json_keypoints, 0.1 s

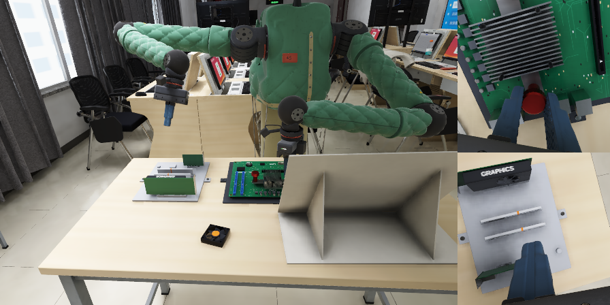R 516 -551 1010, 32 -23 -92, -14 -97 19, 0. L 654 -144 866, 0 0 -100, -83 56 0, 23. Base. Camera 1452 -335 1325, -90 -1 -43, 2 100 -5
{"right": {"points": [477.3, -523.3, 1120.1, 517.5, -541.0, 1007.9, 514.8, -560.5, 1011.8]}, "left": {"points": [654.7, -144.6, 985.8, 636.2, -132.4, 865.9, 672.2, -156.5, 865.7]}, "base": [0.0, 0.0, 0.000]}

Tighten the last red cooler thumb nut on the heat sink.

{"right": {"points": [477.1, -523.5, 1120.0, 517.4, -541.1, 1007.9, 514.6, -560.7, 1011.8]}, "left": {"points": [654.8, -145.3, 986.3, 649.3, -136.0, 866.4, 659.3, -153.7, 866.3]}}
